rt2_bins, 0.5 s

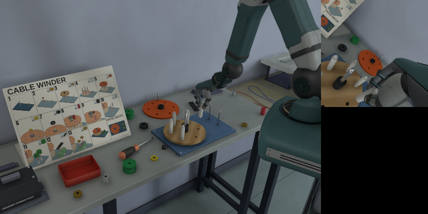R 446 -153 154, 3 -2 -100, 92 -39 3, 7, tips 15 34 124, 23 56 126, 5 55 125. Base. Camera 41 937 787, 42 -76 -49, -86 -50 3

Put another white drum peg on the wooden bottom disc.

0 117 169 96 129 128 150 255 128 128 128 128 128 128 128 128 128 128 128 128
